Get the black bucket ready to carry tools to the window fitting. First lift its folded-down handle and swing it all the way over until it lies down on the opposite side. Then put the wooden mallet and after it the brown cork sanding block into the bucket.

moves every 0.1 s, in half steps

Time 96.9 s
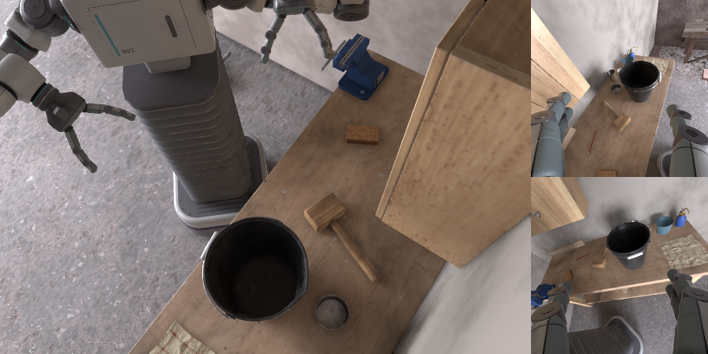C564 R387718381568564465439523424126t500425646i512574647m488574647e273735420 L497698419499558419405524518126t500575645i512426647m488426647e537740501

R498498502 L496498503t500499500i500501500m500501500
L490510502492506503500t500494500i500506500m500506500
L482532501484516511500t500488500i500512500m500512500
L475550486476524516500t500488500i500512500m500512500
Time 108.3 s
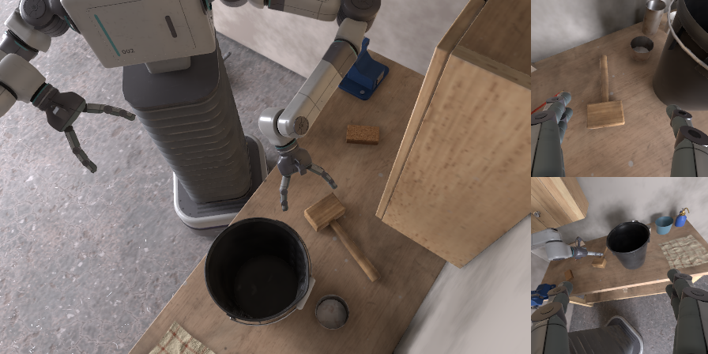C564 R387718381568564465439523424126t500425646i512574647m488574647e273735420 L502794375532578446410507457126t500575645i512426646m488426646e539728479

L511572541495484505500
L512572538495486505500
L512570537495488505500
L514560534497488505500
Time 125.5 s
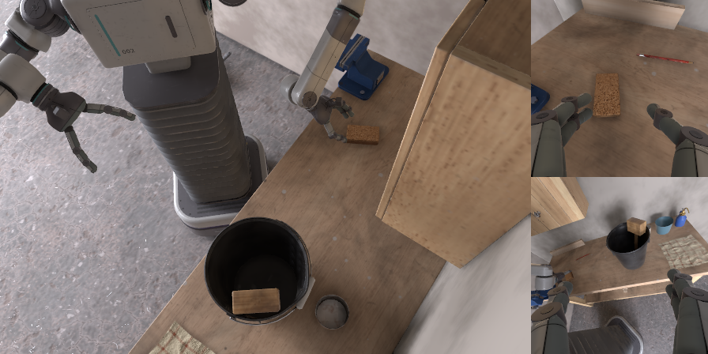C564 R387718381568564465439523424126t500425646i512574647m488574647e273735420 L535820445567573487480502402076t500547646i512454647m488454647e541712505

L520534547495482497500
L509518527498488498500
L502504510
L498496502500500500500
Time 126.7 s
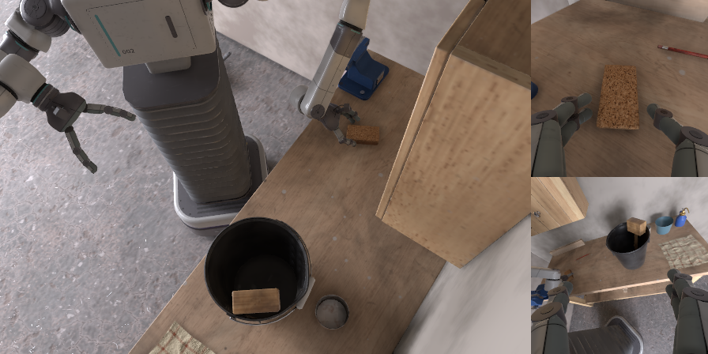C564 R387718381568564465439523424126t500425646i512574647m488574647e273735420 L542836449569572491486500401076t500547646i512454647m488454647e541720500

L508522501
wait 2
Lt500499500i500501500m500501500
Lt500496500i500505500m500505500
hold
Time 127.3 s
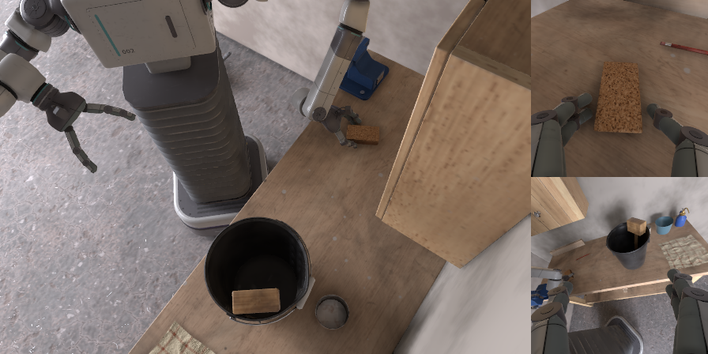C564 R387718381568564465439523424126t500425646i512574647m488574647e273735420 L543838449569572490486500401074t500546646i512455647m488455647e541722499

Lt500496500i500505500m500505500
Lt500496500i500505500m500505500
Lt500496500i500505500m500505500
Lt500496500i500505500m500505500
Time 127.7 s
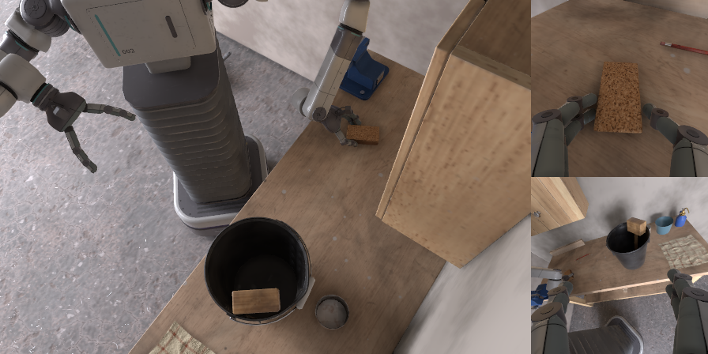C564 R387718381568564465439523424126t500425646i512574647m488574647e273735420 L543838449569572490486500401062t500541646i512462647m488462647e541722499

Lt500495500i500505500m500505500
Lt500495500i500505500m500505500
Lt500495500i500505500m500505500
Lt500498500i500501500m500501500
Lt500494499i500504499m500504499
Lt500489498i500507499m500507499
Lt500488497i500509498m500509498
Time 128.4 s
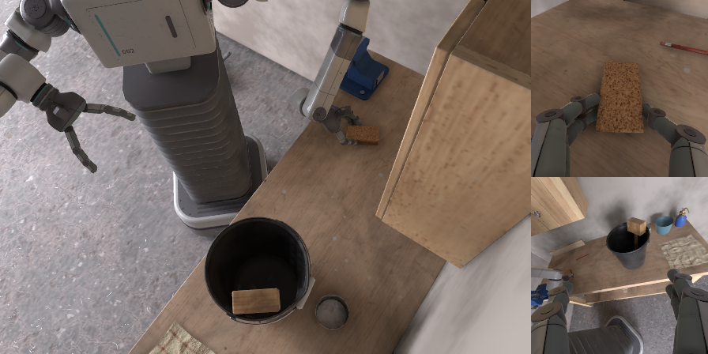C564 R387718381568564465439523424126t500425646i512574647m488574647e273735420 L543838449569572490486500401054t500537646i512465647m488466647e541722499

Lt500487497i500510498m500510498
Lt500488498
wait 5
L498498500
hold
hold
L496464499
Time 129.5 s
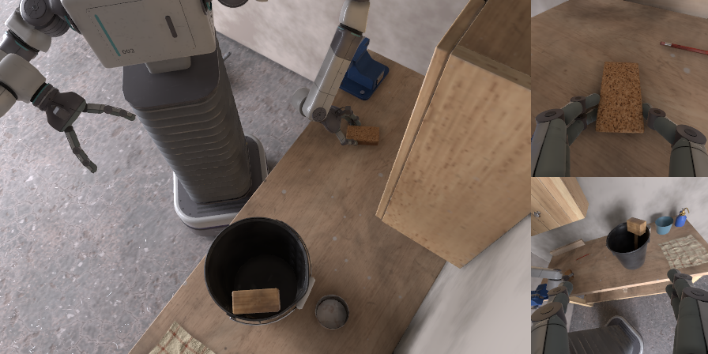C564 R387718381568564465439523424126t500425646i512574647m488574647e273735420 L543838448569572491486500401054t500537645i512466646m488466646e541722499

L490432491500504500500
L477412473500508500500
L460414456502512500500
L449418439504516499500
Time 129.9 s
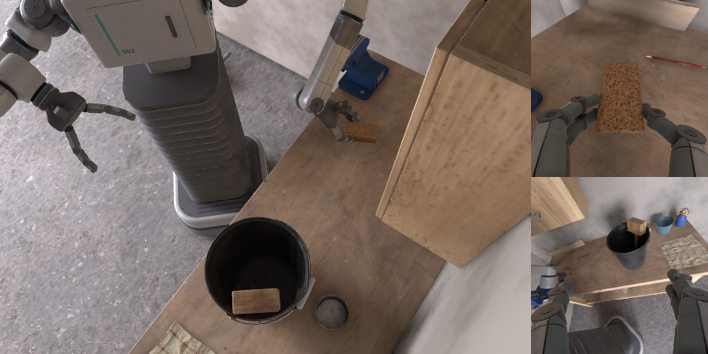C564 R387718381568564465439523424126t500425646i512574647m488574647e273735420 L539823443568572487481501402054t500537645i512466646m488466646e541714503

L441420427504518499500
L439426423504520501500
L439426423506524501500
L441428425506524499500
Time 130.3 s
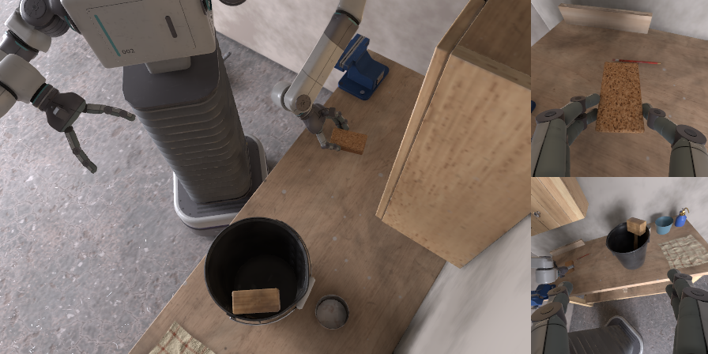C564 R387718381568564465439523424126t500425646i512574647m488574647e273735420 L526807426565573480466504406054t500537645i512466646m488466646e542716500

L441426423504526499500
L440428421504528501500
L440430421506528501500
L440432421506530499500e494520442
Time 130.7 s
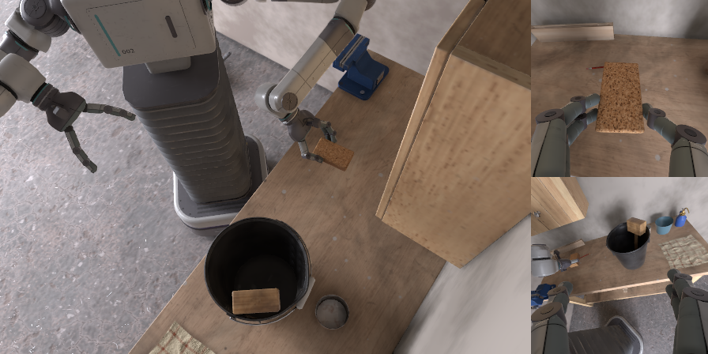C564 R387718381568564465439523424126t500425646i512574647m488574647e273735420 L513792408559575471448508415054t500537645i512466646m488466646e541722491

L442434420506532499500e492516440
L442434418506534501500
L440436419507536503500
L442438418506536501500
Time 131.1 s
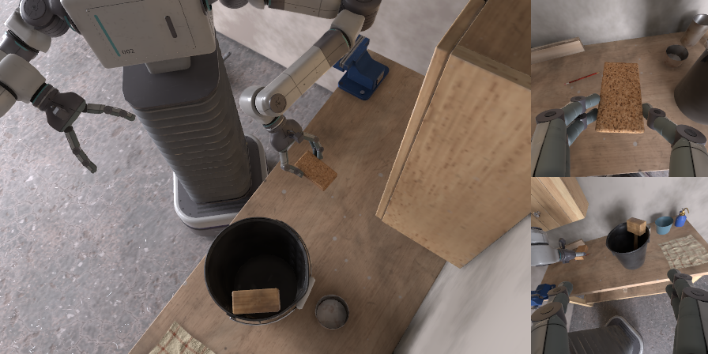C564 R387718381568564465439523424126t500425646i512574647m488574647e273735420 L501778390550577461428512431054t500537645i512466646m488466646e539725478

L441438414506538501500
L439442411509542503500
L441446410509544503500
L441452412508544501500
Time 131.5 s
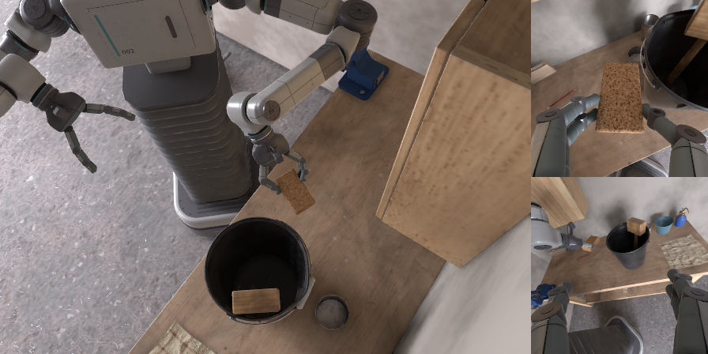C564 R387718381568564465439523424126t500425646i512574647m488574647e273735420 L488767371536581453411514456054t500537645i512466646m488466646e534727463

L441454410506546501500
L443458412507546503500
L446464416509546503500
L448474419511546502500
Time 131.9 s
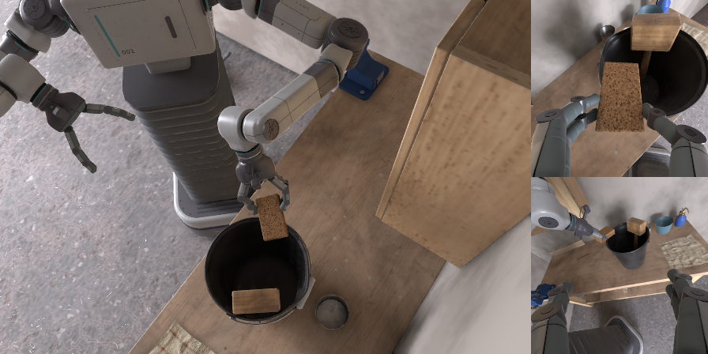C564 R387718381568564465439523424126t500425646i512574647m488574647e273735420 L475759351518584450402515489054t500537645i512466646m488466646e527728449

L450490421512544502500
L464532439519532503500
L479572461525520504500
L490598477529510503500
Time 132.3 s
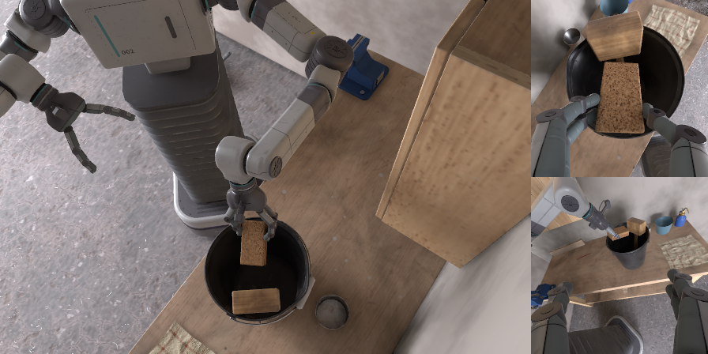C564 R387718381568564465439523424126t500425646i512574647m488574647e273735420 L467765337504592460402512516054t500537645i512466646m488466646e517730437

L498604486529502503500
L501604492527500502500
L501604494527500502500
L499596496522500500500
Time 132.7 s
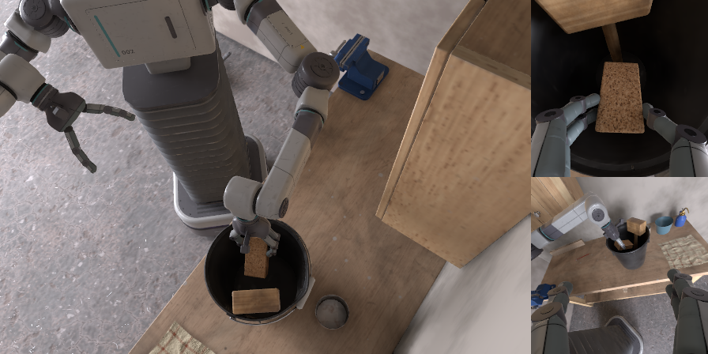C564 R387718381568564465439523424126t500425646i512574647m488574647e273735420 L467788335502598480402506519054t500537645i512466646m488466646e507736431

L500592498520500501500
L500586500516500501500
L500586502514500502500
L500584502514500500500
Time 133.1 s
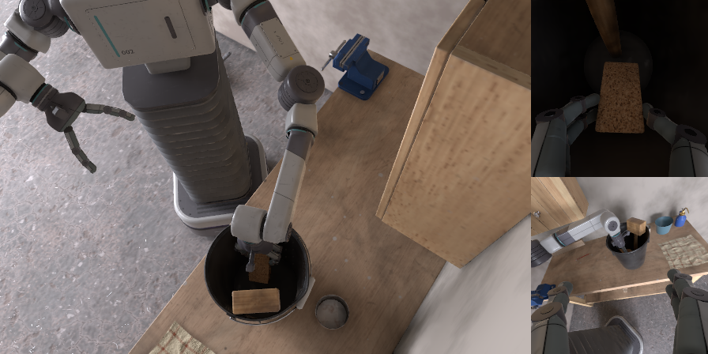C564 R387718381568564465439523424126t500425646i512574647m488574647e273735420 L467808334501600494402502520054t500537645i512466646m488466646e498741426

L500580502514500500500
L498560502508500501500
L500542502504500499500
L500528502
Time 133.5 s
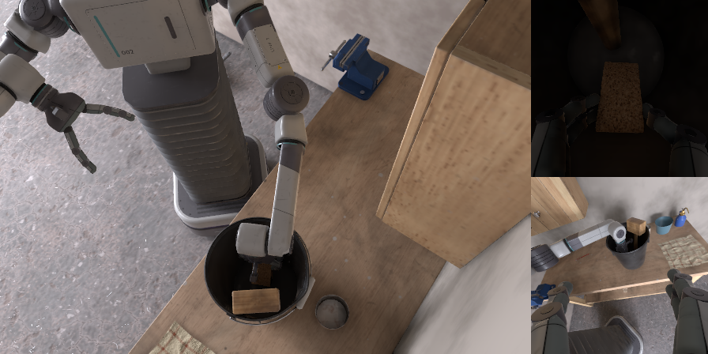C564 R387718381568564465439523424126t500425646i512574647m488574647e273735420 L467823334501600502402501520054t500537645i512466646m488466646e489745423

L501524504500500500500
L501522504
L501522504
L500516502
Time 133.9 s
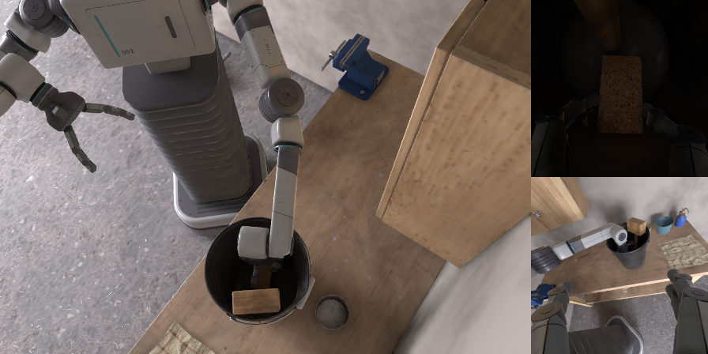C564 R387718381568564465439523424126t500425646i512574647m488574647e273735420 L467828334501600502402500520054t500537645i512466646m488466647e486746422

hold
hold
hold
hold
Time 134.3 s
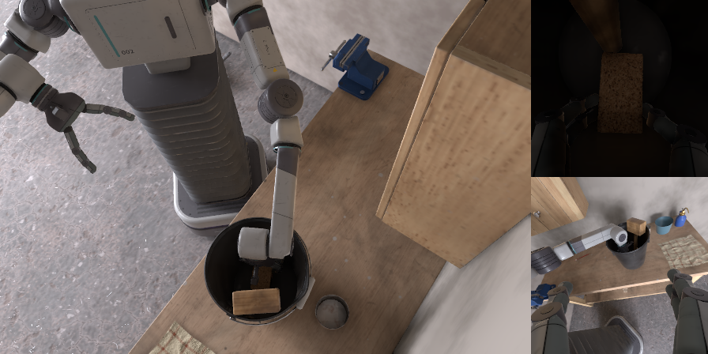C564 R387718381568564465439523424126t500425646i512574647m488574647e273735420 L466829334501600502402501520054t500537645i512466646m488466647e485746422

hold
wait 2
Lt500492499i500506500m500506499
Lt500498500i500501500m500501500
Lt500501500i500499500m500499500
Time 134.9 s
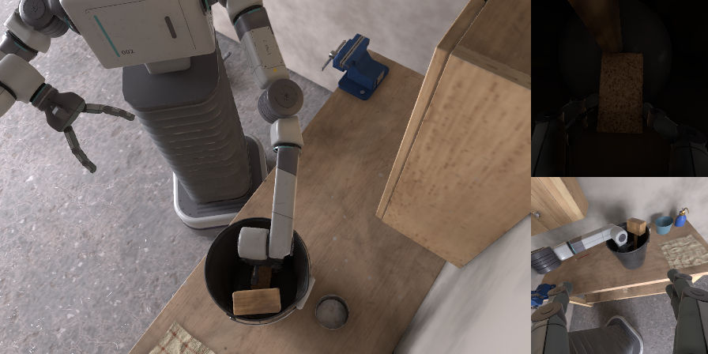C564 R387718381568564465439523424126t500425646i512574647m488574647e273735420 L467829334501600502402501520055t500537646i512466646m488466647e485746422

L501498504t500501500i500499500m500499500
Lt500502500i500498500m500498500
Lt500502500i500498500m500497500
Lt500506500i500494500m500493500
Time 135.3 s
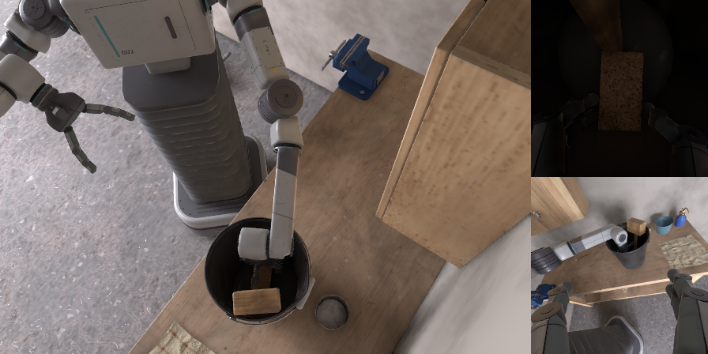C564 R387718381568564465439523424126t500425646i512574647m488574647e273735420 L467829334501600502402501520059t500540646i512464646m488464647e485746422

Lt500504500
hold
Li500497501
L501490504
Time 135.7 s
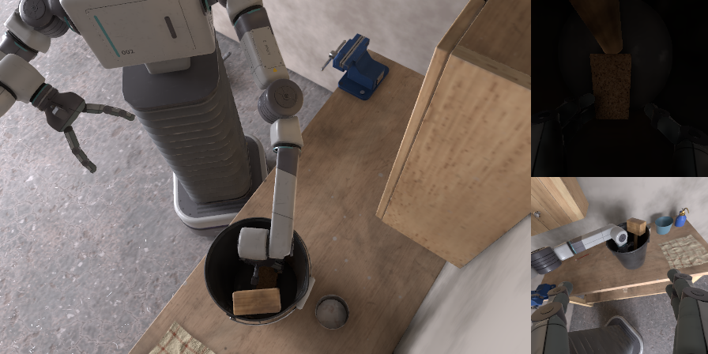C564 R387718381568564465439523424126t500425646i512574647m488574647e273735420 L467829334501600502402501520069t500543646i512458646m488458647e485746422

L501466504
L501440504498498500500
L500420502492498499500
L503408504488500500500
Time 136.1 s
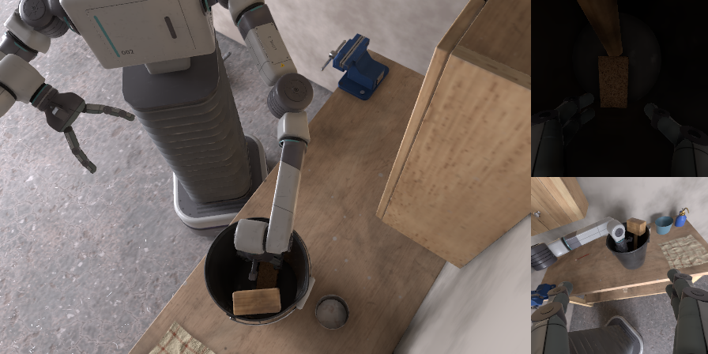C564 R387718381568564465439523424126t500425646i512574647m488574647e273735420 L467816334502600498402502519069t500543646i512457647m488458647e492743424

L501400506484500501500
L501398506482500499500
L501392506477500498500
L499392508473500498500e549478526
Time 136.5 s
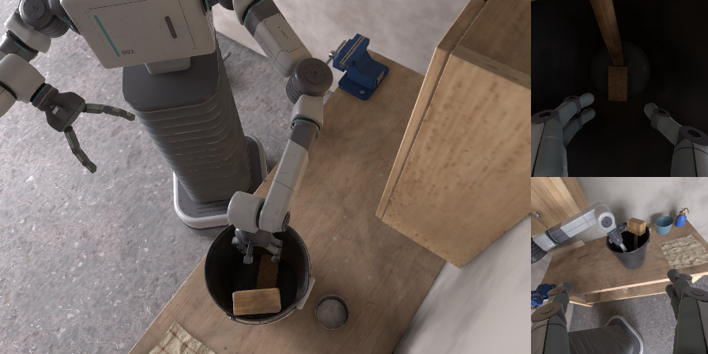C564 R387718381568564465439523424126t500425646i512574647m488574647e273735420 L467794335503599483402506519069t500543646i512457647m488458647e504737429

L498396512469500499500
L499396520463500498500
L501398528461500498500
L499406543465500498500
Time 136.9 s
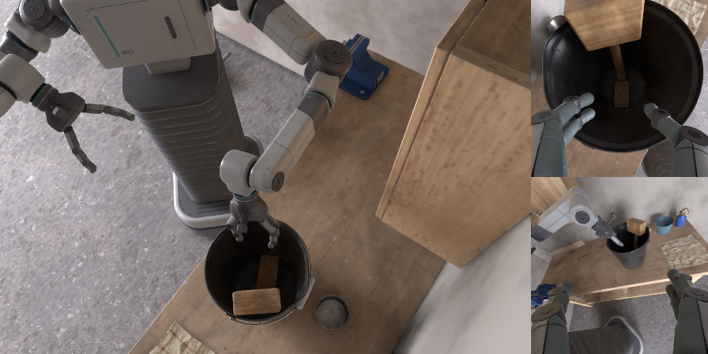C564 R387718381568564465439523424126t500425646i512574647m488574647e273735420 L467773339504590457402512516069t500543646i512457647m488458647e517733439

L495422570477500498500
L493440590488500500500
L493452594496500501500
L494462586
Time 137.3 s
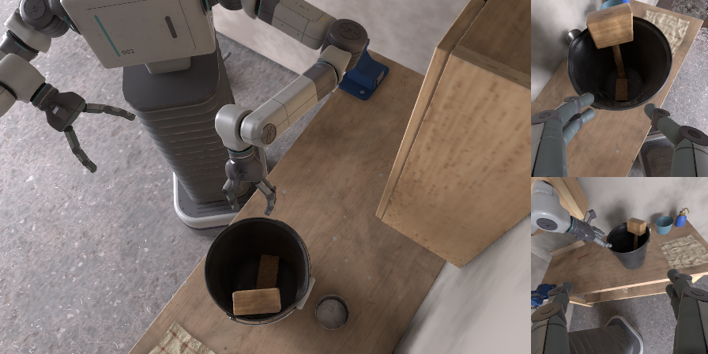C564 R387718381568564465439523424126t500425646i512574647m488574647e273735420 L466760357505586449402514515069t500543646i512457647m488458647e527728450

L494472564500500500500
L495480541
L497490521
hold
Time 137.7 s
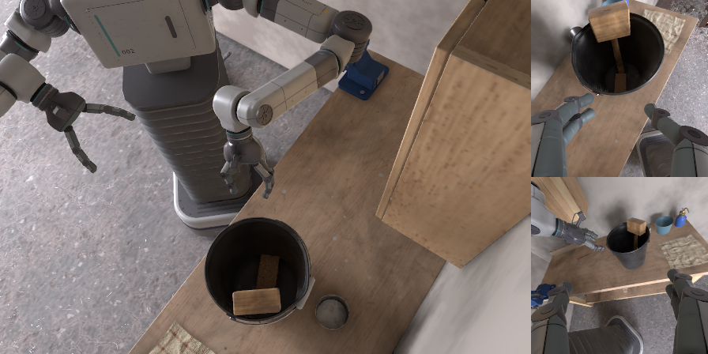C564 R387718381568564465439523424126t500425646i512574647m488574647e273735420 L465757364505586449402514515069t500543646i512457647m488458647e530726455

hold
hold
hold
hold
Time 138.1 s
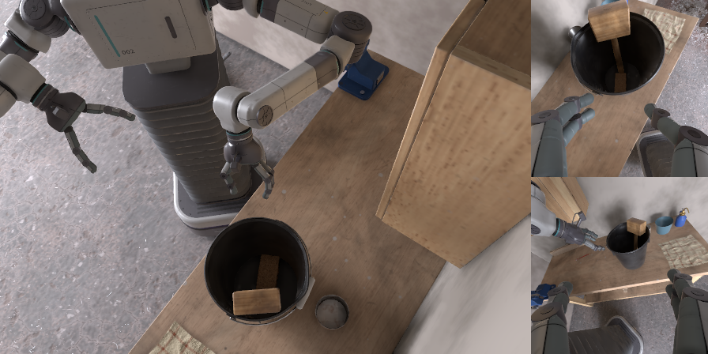C564 R387718381568564465439523424126t500425646i512574647m488574647e273735420 L465757364505586449402514515069t500543646i512457647m488458647e530726455

hold
hold
hold
hold
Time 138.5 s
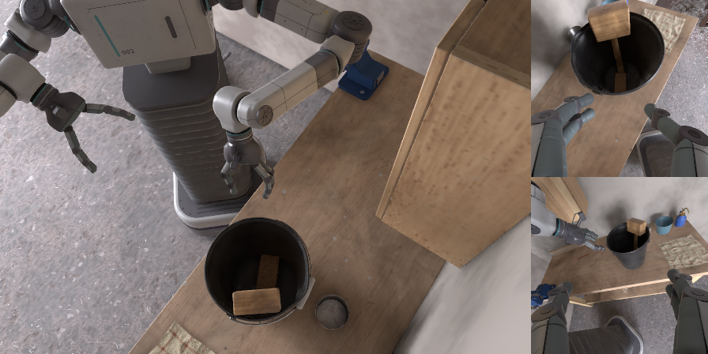C564 R387718381568564465439523424126t500425646i512574647m488574647e273735420 L465757364505586449402514515069t500543646i512457647m488458647e530726455

done
